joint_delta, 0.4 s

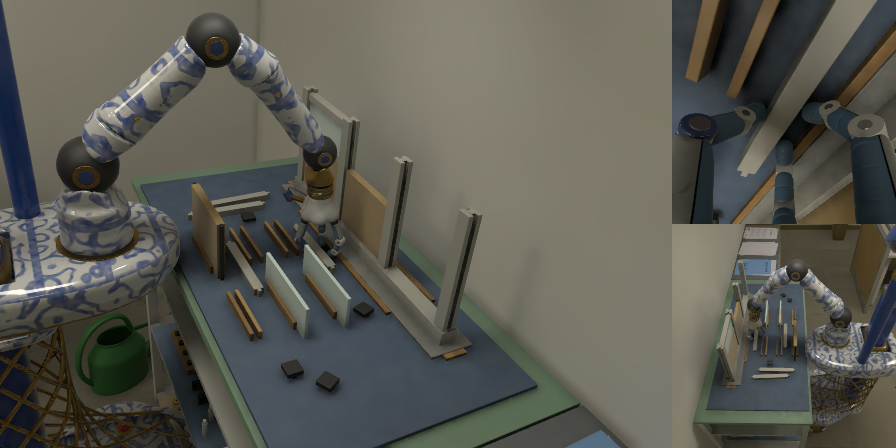R joints 13 38 4 105 -3 32 -8, 536 -80 27, 9 0 -100, 100 0 9, 39, tips 0 -27 147, 24 14 146, -24 14 146. Torso joints 583. Base. Camera -43 -1129 818, 43 74 -51, 89 -46 9

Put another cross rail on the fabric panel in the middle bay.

R500500500500500499500492t500499500i494496500m506496500
